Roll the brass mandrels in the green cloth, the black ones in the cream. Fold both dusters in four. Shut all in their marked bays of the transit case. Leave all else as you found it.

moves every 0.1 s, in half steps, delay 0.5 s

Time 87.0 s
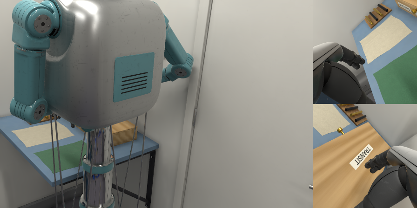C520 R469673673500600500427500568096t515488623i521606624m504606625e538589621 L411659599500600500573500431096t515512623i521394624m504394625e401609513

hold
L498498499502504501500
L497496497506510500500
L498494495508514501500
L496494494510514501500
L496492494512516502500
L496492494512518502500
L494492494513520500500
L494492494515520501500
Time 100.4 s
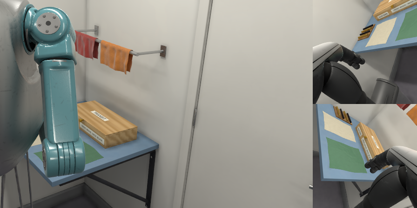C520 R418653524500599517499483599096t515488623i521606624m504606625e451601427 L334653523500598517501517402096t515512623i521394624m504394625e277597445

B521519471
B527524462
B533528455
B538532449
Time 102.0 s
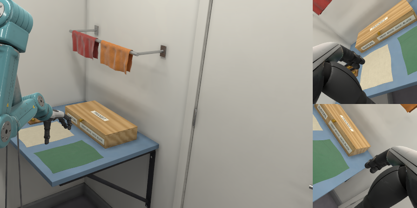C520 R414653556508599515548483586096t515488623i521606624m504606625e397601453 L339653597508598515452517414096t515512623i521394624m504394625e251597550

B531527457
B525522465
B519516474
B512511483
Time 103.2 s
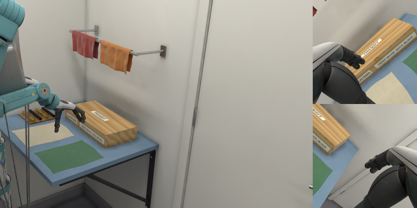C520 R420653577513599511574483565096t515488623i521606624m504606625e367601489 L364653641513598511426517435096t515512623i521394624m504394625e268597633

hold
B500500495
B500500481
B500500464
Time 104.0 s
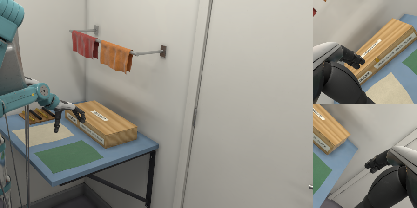C520 R420653576513599511575483564096t515488623i521606624m504606625e367601489 L365653640513598511425517436096t515512623i521394624m504394625e268597633

B500500447
B500500460
B500500477
hold
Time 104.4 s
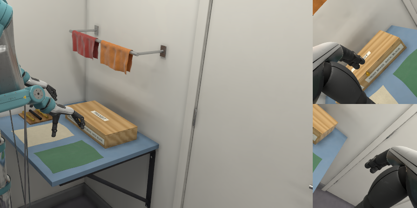C520 R421653563515599509584483551096t515488623i521606624m504606625e356601486 L377653635515598509416517449096t515512623i521394624m504394625e279597643

hold
L500498506498496495500t500499500i500501500m500502500 B500500500
L502496511496490492500t500493501i500507501m500507500
L502496513495486490500t500489501i500512501m500512500
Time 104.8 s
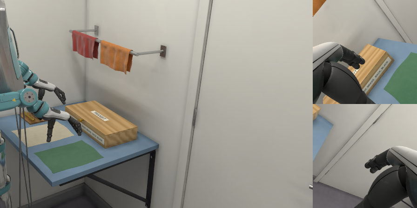C520 R421653551516599507591483538096t515488623i521606624m504606625e343601484 L387653629516598507409517462096t515512623i521394624m504394625e293597652

L503496516495486490500t500486501i500514501m500512500
L502496518496486488500t500487500i500512500m500512500
L504496518494484487500t500488500i500511500m500512500
L503496520494482487500t500487500i500511500m500512500
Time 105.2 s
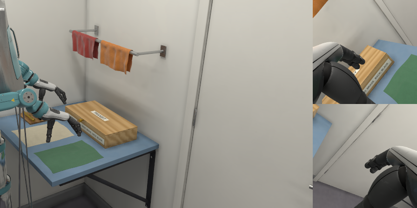C520 R420653550516599506591483537096t515488623i521606624m504606625e342601484 L388652630518598506410519461096t515511623i521395625m504395625e294596652

L503494520495482485500t500493500i500505500m500511500
L503494522493482485500t500495500i500505500m500505500
L501496522493480485500t500497500i500504500m500504500
L503494522493480483500t500497500m500501500
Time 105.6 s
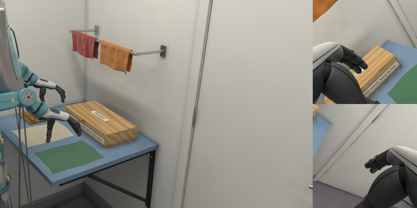C520 R420653550516599506591483537096t515488623i521606624m504606625e342601484 L389651633526597505417524450070t515496624i521411626m504409625e291596650

L505494523493480483500t501486498i500510499m500505499
L505494523493478483500t500499500i500502500m500501500e495504479
L505494523493478483500i500499500
L504494525491478482500
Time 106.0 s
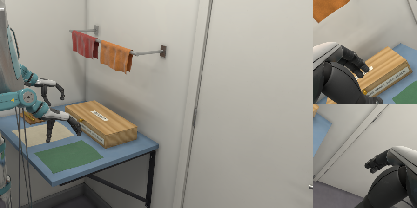C520 R420653550516599506591483537096t515488623i521606624m504606625e342601484 L390650638535594504427530438051t515487624i521420626m504421625e288596647

L504496525491478482500m500499500
L504494525491476482500
L504494525491476482500
L504494525491476482500
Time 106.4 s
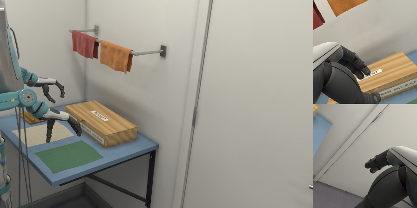C520 R420653550516599506591483537096t515488623i521606624m504606625e342601484 L391649643546588505442535426039t516479624i521426625m504424625e286597642

L506494525491476482500
L506494525491476482500
L506494525492476480500
L505494523492476480500
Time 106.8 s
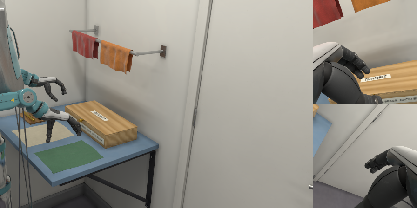C520 R420653550516599506591483537096t515488623i521606624m504606625e342601484 L392647648557582508461536415046t515484624i521423625m504422625e286598636

L504494525493476483500e515510482
L507494524491478482500
L507494524491478482500
L505494523491478482500
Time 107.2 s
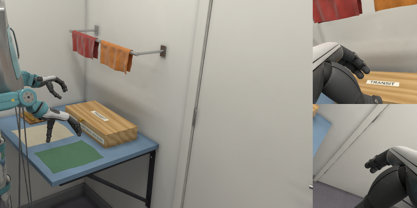C520 R420653550516599506591483537096t515488623i521606624m504606625e342601484 L394645654565574514482534408046t515484624i521423625m504422625e287600629

L505494523493478483500e521510495
L505496523493478485500e523508512
L507494522493478485500e523508519
L505496521493480485500e522508516
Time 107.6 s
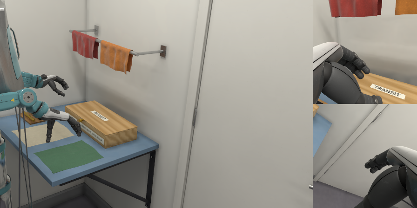C520 R420653550516599506591483537096t515488623i521606624m504606625e342601484 L395644659572566521502529404046t515484624i521423625m504422625e290603625

L505496521493480485500e521508505
L506494519493480485500
L505494517493482485500
L505494517494484487500
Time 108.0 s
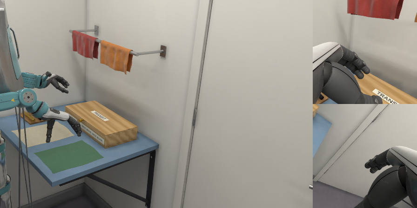C520 R420653550516599506591483537096t515488623i521606624m504606625e342601484 L397642665576558530522522405046t515484624i521423625m504422625e295605624

L505496517494484487500
L505498517494484487500
L505496517495484490500
L504496514495486490500
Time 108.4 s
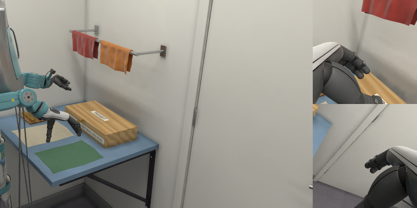C520 R420653550516599506591483537096t515488623i521606624m504606625e342601484 L398641669577551539538513408046t515484624i521423625m504422625e300606625

L502498511497490490500
L502498507498494495500
hold
hold
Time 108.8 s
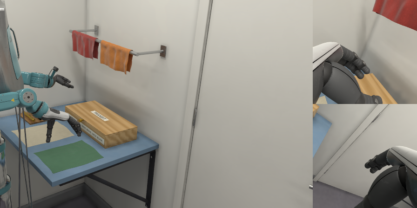C520 R420653550516599506591483537096t515488623i521606624m504606625e342601484 L399640673577545546549505413046t515484624i521423625m504422625e304608622

hold
R500502500 L500504500
R500510500e493510508 L500510500e501510503
R500522500e487522512 L500520500e501522503
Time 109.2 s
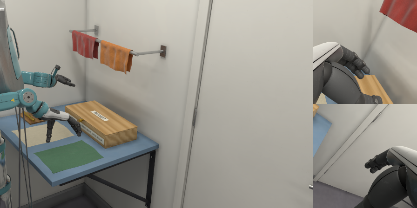C520 R420653550516599506591483537096t515488623i521606624m504606625e342601484 L399639676576542550555500416046t515484624i521423625m504422625e307608621

R500532500e487532512 L500532500e500534500
R500540500e489538513 L500540500e502540501
R500550500e489540513 L500550500e502542501
R500552500e490540511 L500552500e504542501
R500546500e493540508 L500546500e502542501
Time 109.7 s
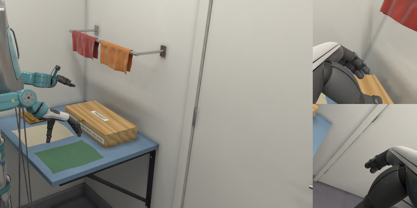C520 R421654550516599506591483537096t515488623i521606624m504606625e341602485 L399640675576542550555500417046t515484624i521423625m504422625e307609621

R498540499e494540506 L500540500e500542500
R500540500e494540506 L500540500e500542500
R500542500e495540507 L500542500e502542501
R500544500e495540507 L500544500e502542501
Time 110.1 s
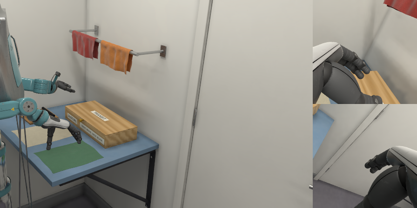C520 R421663550516599506591483537096t515488623i521606624m504606625e339610488 L399649675576542550555500416046t515484624i521423625m504422625e308617621

R500544500e495540507 L500544500e502542501
R500540500e496540505 L500540500e500542500
R500540500e496540505 L500540500e500542500
R500544500e495540507 L500544500e500542500
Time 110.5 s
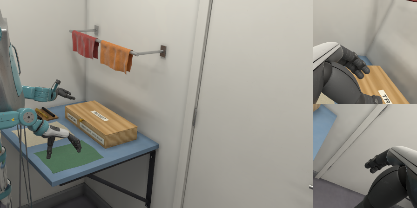C520 R420672550516599506591483537096t515488623i521606624m504606625e338618489 L399659675576542550555500416046t515484624i521423625m504422625e308626621

R500544500e495540507 L500544500e502542501
R500542500e495538507 L500542500e500542500
R500538500e495538507 L500538500e500540500
R500540500e495538507 L500540500e500540500
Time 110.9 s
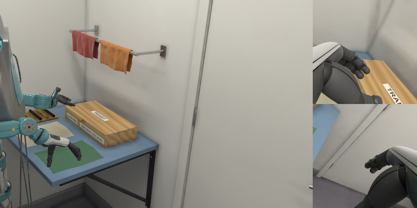C520 R420681550516599506591483537096t515488623i521606624m504606625e337627491 L399668675576542550555500416046t515484624i521423625m504422625e308635621

R500540500e495538507 L500542500e500540500
R500540500e495538509 L500540500e500540500
R500532500e493536508 L500532500e499540502
R500522500e494530506 L500522500e497534501
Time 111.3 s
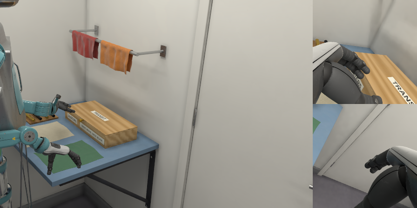C520 R420691550516599506591483537096t515488623i521606624m504606625e336636492 L399678675576542550555500416046t515484624i521423625m504422625e308644621

R500512500e495516507 L500512500e498518499
Re496504505 Le500504500
hold
hold
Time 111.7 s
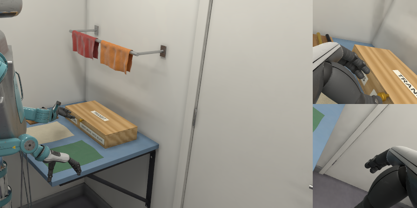C520 R420700550516599506591483537096t515488623i521606624m504606625e335644493 L400686675576542550555500416046t515484624i521423625m504422625e308653621

L500500500
Lt500499500i500501500
L507506505t500494500i500505500m500505500
L521512514
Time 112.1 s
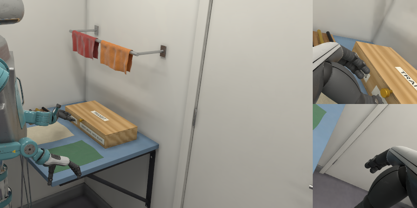C520 R421702550516599506591483537096t515488623i521606624m504606625e333648495 L399689676576542550555500416046t515484624i521423625m504422625e307658621

L531518519i500505500m500505500
L536520523t500496500m500501500
L536520523t501488497i500508498m500504499
R500500500 L533518522t500497500i500503500m500501500
L523512514t500502500i500499500
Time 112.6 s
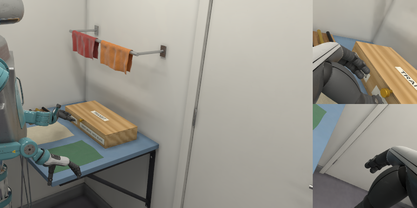C520 R420703550516599506591483537096t515488623i521606624m504606625e333648495 L400689676576542550555500416044t515483624i521424625m504423625e308658622

L511506506
hold
hold
hold
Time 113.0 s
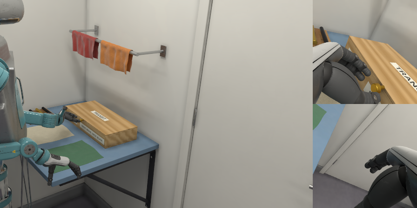C520 R420703550516599506591483537096t515488623i521606624m504606625e333648495 L407694681576542550555500416032t516476624i521430625m504428625e316659624

Lt500496500i500504500m500505500
hold
Li500504500
Lt500497500i500504500m500505500
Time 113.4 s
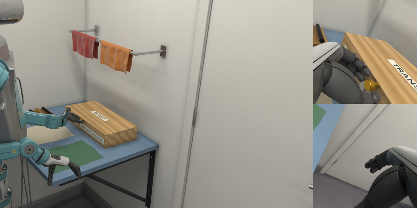C520 R420703550516599506591483537096t515488623i521606624m504606625e333648495 L410695683576542550555500416033t515477624i521429625m504429625e320660625

Lt500497500i500504500m500505500
Lt500497500i500504500m500505500
Lt499497500i500504500m500505500
Lt499496500i500504500m500505500
Li500504500m500505500
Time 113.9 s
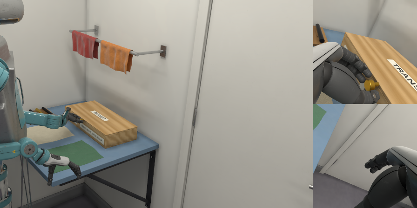C520 R420703550516599506591483537096t515488623i521606624m504606625e333648495 L410695683576542550555500416026t516474624i521433625m504433625e320660625

Lt500501500i501500500m500505500
Lt500497499i500502499m500501499
Lt501489497i499507498m500502498
Lt501486496i499509497m500503498
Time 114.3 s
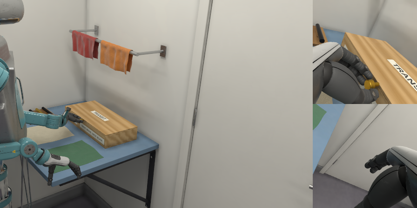C520 R420703550516599506591483537096t515488623i521606624m504606625e333648495 L410695683576542550555500416018t516471624i521437625m504439625e320660625

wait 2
L500494500m500504498
L500488500503498499500t501487496
L500480500i499509497
L499472502501500498500
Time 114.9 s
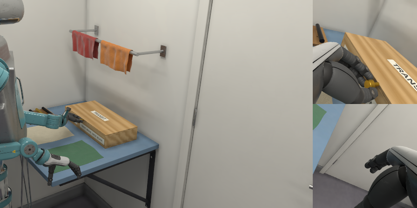C520 R420703550516599506591483537096t515488623i521606624m504606625e333648495 L410695683576542550555500416012t515468624i521440625m504442625e320660625

L501466503501500496500t501486496m501504498
L503460503503500497500i500509497e493500508
L505456504503500497500
L506452506504500495500t502484495i500509497m500505498
L509448510504500495500t502483495i499510497
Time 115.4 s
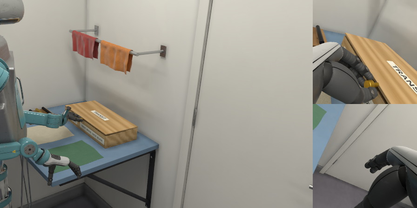C520 R420703550516599506591483537096t515488623i521606624m504606625e333648495 L411693683576541551556501417012t515468624i521440625m504442625e320660625

L511446510504500495500
L515448512504500495500t501483494e508498526
L516450514504500495500e511496542
L517450517502502494500e513496534
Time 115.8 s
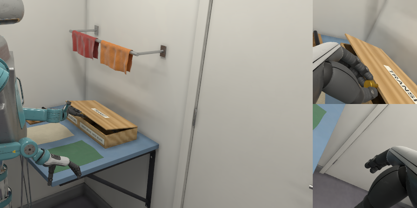C520 R420703550516599506591483537096t515488623i521606624m504606625e333648495 L411685683576539551556500417011t515468624i521441625m504442625e319660626

L521452518502502494500e518496532
L523454519504500495500e522496529
L523458519504500495500
L523462519504500495500
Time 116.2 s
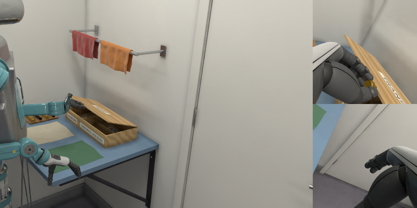C520 R420703550516599506591483537096t515488623i521606624m504606625e333648495 L414673685578535552556500417011t515468624i521441625m504443625e320660628

L523464519504500495500
L523468519
L521474518501502496500
L518478515501502496500
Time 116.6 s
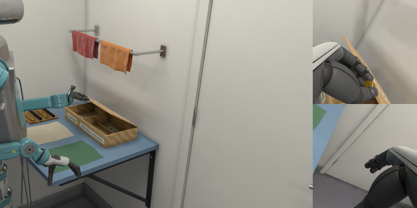C520 R420703550516599506591483537096t515488623i521606624m504606625e333648495 L418663689579531553555500417010t516468624i521442625m504442624e324659635

L517482512503500497500
L510490508503500497500
hold
Lt499483494m501507498
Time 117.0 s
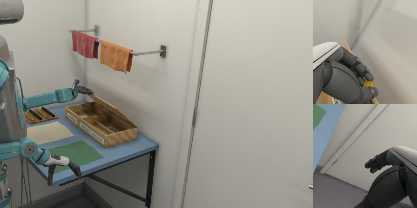C520 R420703550516599506591483537096t515488623i521606624m504606625e333648495 L423655693580528554556500417011t516468624i521442625m504442624e330658638

L502500501
L502498501
L509492505501502498500
L515486512502502494500
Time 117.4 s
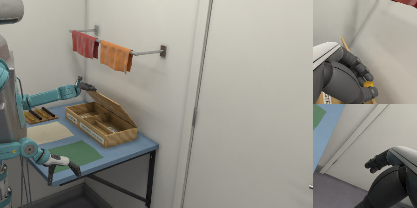C520 R420703550516599506591483537096t515488623i521606624m504606625e333648495 L426651696580526554556501417011t516468624i521442625m504441624e333658639

L523480519505500493500e521494518
L530476523505500491500e529492521
L535476527505500491500e531490519
L536478530505502491500
L538478530506502489500
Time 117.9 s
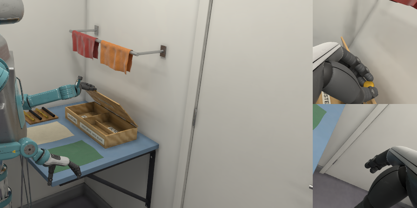C520 R420703550516599506591483537096t515488623i521606624m504606625e333648495 L427650696580525554555500417011t516468624i521442625m504441625e334658640

L540480531506500489500t498483494i500507497
L541484534508500490500
L541486534507502492500
L541490535505500493500t499484495i500504499m501510496
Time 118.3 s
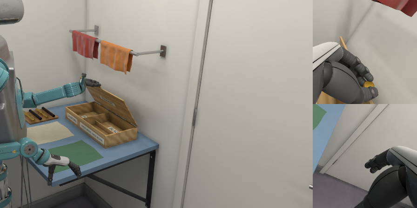C520 R420703550516599506591483537096t515488623i521606624m504606625e333648495 L433645701581519555556500417012t516468624i521443625m504440625e340656644

L541492535505500493500
L539494535
L536496532
L531498528
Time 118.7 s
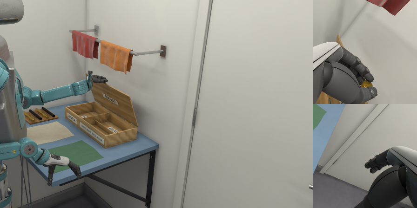C520 R420703550516599506591483537096t515488623i521606624m504606625e333648495 L441640708583510555555500417010t515467623i521444624m504440626e348653647

L525500526m500511495
L521502520
L514502515497500501500
L505502510t501486496i499505498
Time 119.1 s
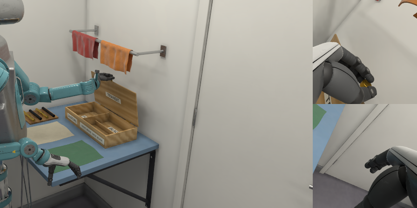C520 R420703550516599506591483537096t515488623i521606624m504606625e333648495 L450638715583504555555501417008t514466623i521446624m504440626e357648650

Lt503492498i499506498m500501501
hold
Lt501507503i500497502m500498502
Lt501504503i501499502m500502502
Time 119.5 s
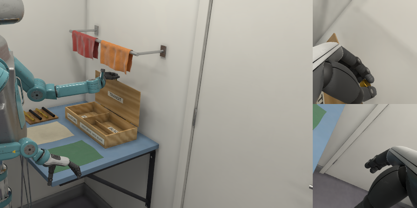C520 R420703550516599506591483537096t515488623i521606624m504606625e333648495 L457638720583504555555501416005t514465623i521447623m504442625e363643652

Lt501503503i501500502
L504500501t501499502i500503501
L508502503499500502500t501496501i500504500m500501500
L509502505t501493498i499506498m500502499
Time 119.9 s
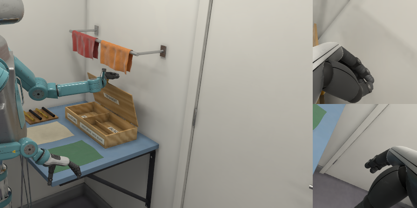C520 R420703550516599506591483537096t515488623i521606624m504606625e333648495 L457638722583505555555500417000t514456621i521448623m504448623e364643653

L509502505499500502500t501489496i499508497m500503498
L509500505t501493497i499505498m500502499
L509500505497498501500t501497499i500503499m500501500
L508500507t501497499
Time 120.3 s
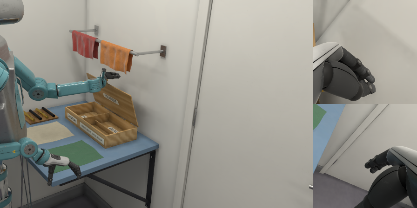C520 R420703550516599506591483537096t515488623i521606624m504606625e333648495 L457638722583506555555500416000t515460625i521447626m504450626e364643653

L508502507499500502500t501497499
L507500505
L506502506499500502500m500500499
L506502506
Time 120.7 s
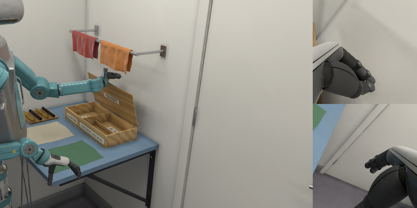C520 R420703550516599506591483537096t515488623i521606624m504606625e333648495 L459638723583507555555500416000t515457624i521449626m504451625e366641653

L509500505
L509500505499500502500
L509500505
L505502504
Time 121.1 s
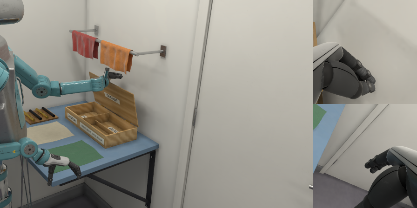C520 R420703550516599506591483537096t515488623i521606624m504606625e333648495 L461639724583509555555500416000t515458624i521449626m504451625e368639653

hold
hold
hold
L497500501
